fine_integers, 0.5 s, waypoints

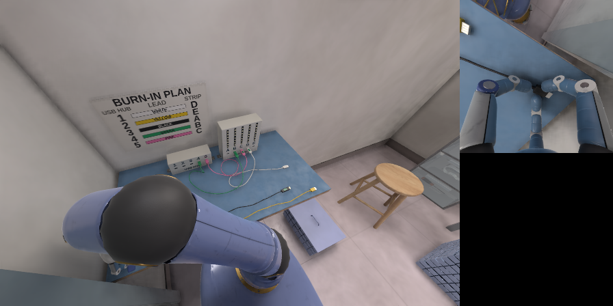R 247 398 784, -1 2 -100, -1 100 2, 19, tips 0 -17 133, 15 9 133, -16 9 133. Base. Camera 14 122 1419, 64 -25 -73, -37 -93 0
24680,39775,78417,82,-31354,-359,1929,0,-1720,13296,1545,880,13291,-1558,893,13293,0,0,0

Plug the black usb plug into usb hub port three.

24675,39538,78438,91,-31361,-381,0,0,-1049,13041,644,373,12889,-675,374,12903,4,1,0
